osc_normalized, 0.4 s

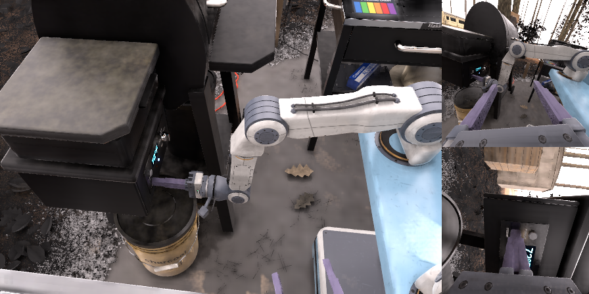R 902 -152 635, 100 0 0, 0 0 100, 0. L 529 157 877, 22 -96 -14, -91 -26 33, 80. Camera 635 371 1484, 9 -62 -78, -99 -12 -2

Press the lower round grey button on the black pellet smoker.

[-0.276, 0.000, 0.000, 0.004, 0.084, 0.000, 0.03, 0.000, 0.000, 0.000, 0.000, 0.000, 0.000, -1.00]
